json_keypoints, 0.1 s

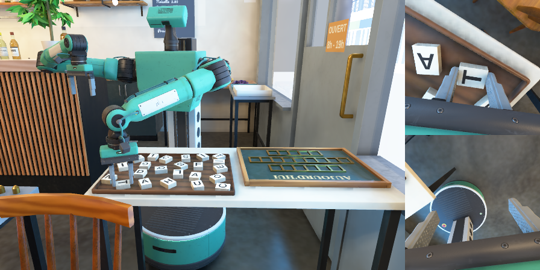R 387 -301 254, 0 0 -100, -18 -98 0, 110. L 723 72 28, 0 0 -100, 55 -84 0, 43. Base. Camera 1423 530 429, -92 -25 -30, -26 97 -1
{"right": {"points": [387.1, -301.3, 373.6, 399.1, -237.1, 253.8, 375.2, -364.8, 253.4]}, "left": {"points": [722.9, 71.9, 147.8, 740.1, 46.1, 27.7, 705.7, 98.8, 28.0]}, "base": [0.0, 0.0, 0.000]}

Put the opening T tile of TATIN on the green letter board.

{"right": {"points": [387.3, -301.4, 373.5, 399.2, -237.1, 253.7, 375.3, -364.9, 253.4]}, "left": {"points": [722.7, 72.0, 161.3, 737.6, 49.6, 41.2, 707.7, 95.3, 41.5]}}
